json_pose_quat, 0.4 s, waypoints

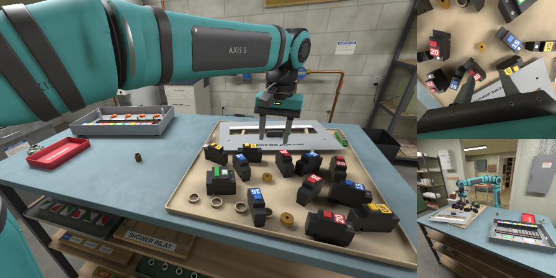R 663 -114 1001, 0 1 -100, -25 97 1, 54. Base. Camera 191 -280 1268, 66 57 -49, 63 -78 -6
{"arm": {"position": [0.663, -0.114, 1.001], "rotation": [0.001, 0.124, -0.992, -0.005], "gripper": 0.054}, "base": [0.000, 0.000, 0.000]}

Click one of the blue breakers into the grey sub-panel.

{"arm": {"position": [0.646, -0.277, 0.997], "rotation": [0.000, 0.102, -0.995, 0.000]}}
